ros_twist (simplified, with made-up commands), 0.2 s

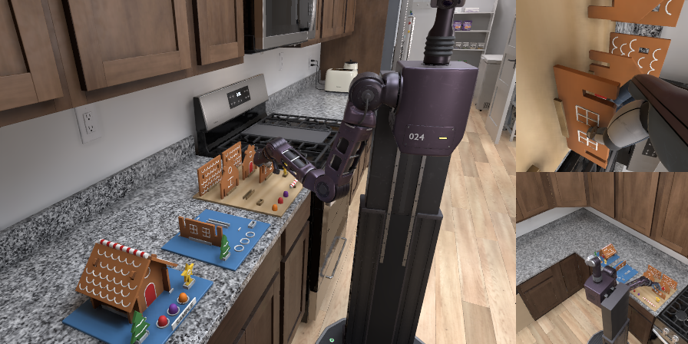R -237 -513 979, -75 14 -65, -9 -99 -11, 3, tips 13 29 105, 18 45 106, 3 45 104, -11 41 103, -24 42 92. Base. Camera 1054 -219 1544, -88 -23 -41, -24 97 -1

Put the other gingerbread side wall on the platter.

twist: {linear: {x: 0.002, y: -0.004, z: 0.074}, angular: {x: 0.00, y: 0.00, z: 0.00}}
gripper: {position: 0.000}
thumb: {thumb_x: 0.000, thumb_y: 0.000, thumb_z: 0.000}
index: {index_x: 0.000, index_y: 0.000, index_z: 0.000}
middle: {middle_x: 0.000, middle_y: 0.000, middle_z: 0.000}
ring: {ring_x: 0.004, ring_y: -0.005, ring_z: -0.007}
little: {little_x: 0.000, little_y: 0.000, little_z: 0.000}
cmd_vel: {linear: {x: 0.000, y: 0.000}, angular: {z: 0.00}}
